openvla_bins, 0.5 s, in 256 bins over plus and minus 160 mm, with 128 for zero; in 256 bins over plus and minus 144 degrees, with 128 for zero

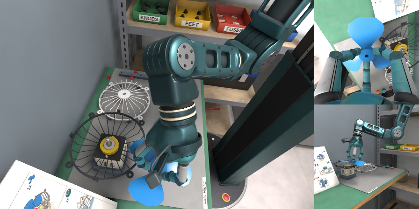R 5 137 400, -23 69 69, -56 -68 48, 32, tips 0 -24 152, 22 13 152, -20 12 152. Base. Camera 578, 8 -63 -77

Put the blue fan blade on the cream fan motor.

49 83 152 129 137 132 30 128 128 128 128 128 128 128 128 128 128 128 128
